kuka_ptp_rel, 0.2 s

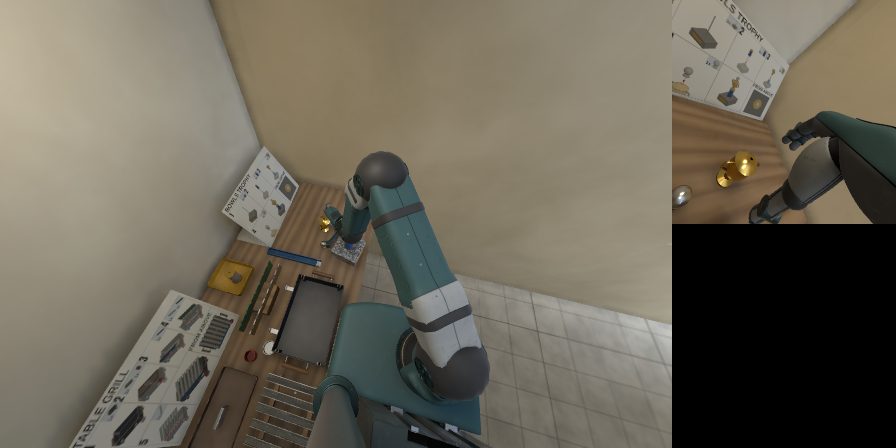R joints -36 59 113 -46 -7, 506 342 200, 28 12 -95, 71 64 29, 88, tips 15 -5 125, 21 98 126, 4 99 126. Torso joints 869. Camera 6 191 1026, 51 13 -85, 26 -97 0

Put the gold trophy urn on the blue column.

PTP_REL {A1 -2.32, A2 5.00, A3 -5.31, A4 -0.91, A5 -16.01}
GRIP(88.7)
